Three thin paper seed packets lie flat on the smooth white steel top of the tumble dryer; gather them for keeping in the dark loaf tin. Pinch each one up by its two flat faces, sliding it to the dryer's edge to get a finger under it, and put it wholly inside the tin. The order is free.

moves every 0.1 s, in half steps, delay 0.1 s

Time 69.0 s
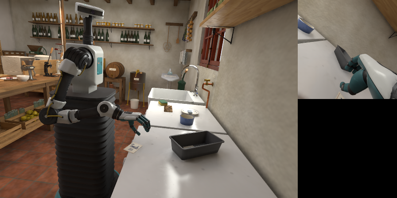C516 R500596443558581488581442499038t515520624i521573625m504573625r488574622l473576609e376589456

R499490522496480476500t500500501i500501500m500499500
R495492519499482478500t500497501
R489494520500482476500t500498500i500501500
R482496519501482473500
R475498518502482471500
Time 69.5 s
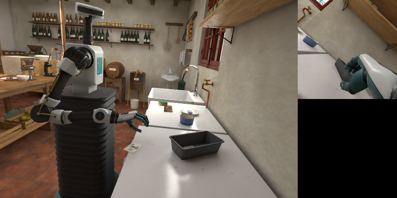C516 R498594448575566499566426512036t515521625i521572625m504572625r488573622l473575609e369584451

R473498514505484472500
R475498507505490476500
R469502498506494478500
R461506491507496475500
R453512483508498473500
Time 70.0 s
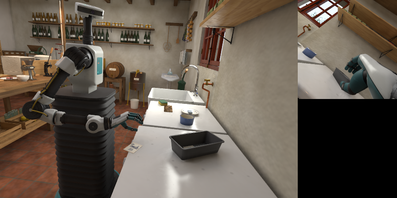C516 R491593449587548509547413514036t515521624i521572625m504572625r488573622l473575609e362579447

R455516476508502474500
R454522470506506480500
R455528463506510484500
R447546449507518486500
R441566434508526488500
